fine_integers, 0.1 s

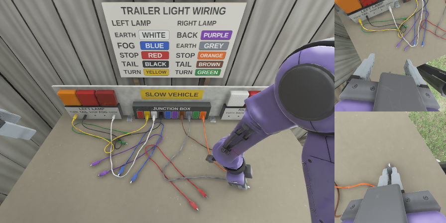R 319 -283 31, -17 -47 -87, -94 35 0, 11. L 375 406 303, 32 -20 -92, -55 -84 -1, 80. Base. Head 0 46. Camera 131 1 621, 69 1 -72, 1 -100 0
31948,-28259,3090,15270,-22067,4145,1123,37500,40624,30347,28598,-8543,5681,8007,0,0,0,81,8090

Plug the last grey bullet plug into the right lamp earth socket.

33827,-28683,7386,17048,-20937,4619,7,37450,40632,30363,28597,-8543,5689,8007,18,0,-1,81,8090
